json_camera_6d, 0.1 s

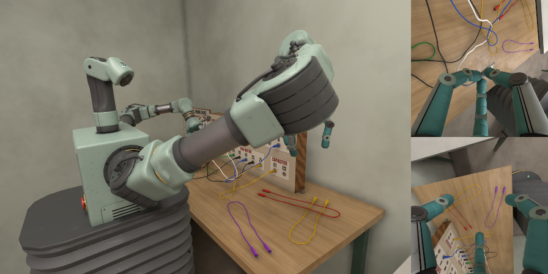R 256 21 605, 12 97 22, -98 8 21, 96, tips 0 -56 147, 48 28 146, -48 28 146. L -14 37 1169, 43 87 -23, 51 -45 -73, 7, tips 0 18 147, 7 -1 141, -9 -1 142. Base. Camera 1330, -6 -97 -24
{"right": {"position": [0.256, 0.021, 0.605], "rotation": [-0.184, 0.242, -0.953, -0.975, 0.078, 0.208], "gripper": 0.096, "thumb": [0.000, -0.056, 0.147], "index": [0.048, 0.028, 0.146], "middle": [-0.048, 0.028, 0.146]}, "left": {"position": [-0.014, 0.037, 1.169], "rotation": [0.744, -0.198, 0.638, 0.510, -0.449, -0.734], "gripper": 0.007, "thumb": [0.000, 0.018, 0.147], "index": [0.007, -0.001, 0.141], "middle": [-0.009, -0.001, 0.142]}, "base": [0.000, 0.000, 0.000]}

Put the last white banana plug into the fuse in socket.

{"right": {"position": [0.256, 0.021, 0.605], "rotation": [-0.184, 0.242, -0.953, -0.975, 0.077, 0.208], "gripper": 0.096, "thumb": [0.000, -0.056, 0.146], "index": [0.049, 0.028, 0.146], "middle": [-0.048, 0.028, 0.146]}, "left": {"position": [-0.013, 0.016, 1.207], "rotation": [0.582, -0.230, 0.780, 0.624, -0.490, -0.609], "gripper": 0.000, "thumb": [0.000, 0.017, 0.146], "index": [-0.005, 0.003, 0.134], "middle": [0.001, 0.002, 0.136]}, "base": [0.000, 0.000, 0.000]}
